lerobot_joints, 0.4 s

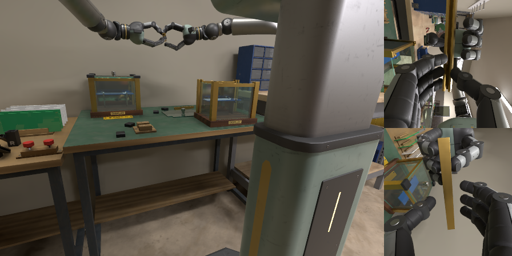R joints 66 37 -71 89 -23 19 68, 667 51 1174, 28 94 -18, 9 16 98, 37, tips 0 -28 144, 23 27 146, 0 27 146, -23 26 146. L joints 76 50 -94 82 5 58 -103, 622 88 1175, 1 -100 0, 2 0 100, 7, tips 0 12 144, 23 -10 146, 0 -13 147, -23 -11 146. Torso joints 825. Base. Camera -325 355 1027, 87 -40 -29, -41 -91 3
{"right_j1.pos": 66.4, "right_j2.pos": 36.9, "right_j3.pos": -70.6, "right_j4.pos": 88.8, "right_j5.pos": -22.5, "right_j6.pos": 18.9, "right_j7.pos": 67.9, "right_grip.pos": 30, "right_thumb_x.pos": 0.0, "right_thumb_y.pos": -28.3, "right_thumb_z.pos": 144.5, "right_index_x.pos": 23.0, "right_index_y.pos": 26.6, "right_index_z.pos": 146.3, "right_middle_x.pos": 0.0, "right_middle_y.pos": 26.6, "right_middle_z.pos": 146.1, "right_ring_x.pos": -23.0, "right_ring_y.pos": 26.4, "right_ring_z.pos": 146.2, "left_j1.pos": 75.6, "left_j2.pos": 50.0, "left_j3.pos": -94.3, "left_j4.pos": 81.7, "left_j5.pos": 5.2, "left_j6.pos": 57.8, "left_j7.pos": -102.7, "left_grip.pos": 5, "left_thumb_x.pos": 0.0, "left_thumb_y.pos": 12.0, "left_thumb_z.pos": 144.0, "left_index_x.pos": 23.0, "left_index_y.pos": -9.9, "left_index_z.pos": 145.7, "left_middle_x.pos": 0.0, "left_middle_y.pos": -12.5, "left_middle_z.pos": 147.1, "left_ring_x.pos": -23.0, "left_ring_y.pos": -10.8, "left_ring_z.pos": 146.3, "t1.pos": 824.8, "forward.pos": 0.0, "left.pos": 0.0, "turn_left.pos": 0.0}

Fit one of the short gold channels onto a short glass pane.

{"right_j1.pos": 66.3, "right_j2.pos": 37.1, "right_j3.pos": -70.5, "right_j4.pos": 88.9, "right_j5.pos": -22.5, "right_j6.pos": 19.0, "right_j7.pos": 68.0, "right_grip.pos": 30, "right_thumb_x.pos": 0.0, "right_thumb_y.pos": -28.7, "right_thumb_z.pos": 144.6, "right_index_x.pos": 23.0, "right_index_y.pos": 26.9, "right_index_z.pos": 146.3, "right_middle_x.pos": 0.0, "right_middle_y.pos": 27.0, "right_middle_z.pos": 146.1, "right_ring_x.pos": -23.0, "right_ring_y.pos": 26.8, "right_ring_z.pos": 146.3, "left_j1.pos": 75.6, "left_j2.pos": 50.0, "left_j3.pos": -94.3, "left_j4.pos": 81.7, "left_j5.pos": 5.2, "left_j6.pos": 57.8, "left_j7.pos": -102.6, "left_grip.pos": 0, "left_thumb_x.pos": 0.0, "left_thumb_y.pos": -9.2, "left_thumb_z.pos": 132.9, "left_index_x.pos": 23.0, "left_index_y.pos": 0.9, "left_index_z.pos": 141.0, "left_middle_x.pos": 0.0, "left_middle_y.pos": 8.3, "left_middle_z.pos": 136.2, "left_ring_x.pos": -23.0, "left_ring_y.pos": 2.1, "left_ring_z.pos": 141.2, "t1.pos": 824.8, "forward.pos": 0.0, "left.pos": 0.0, "turn_left.pos": 0.0}
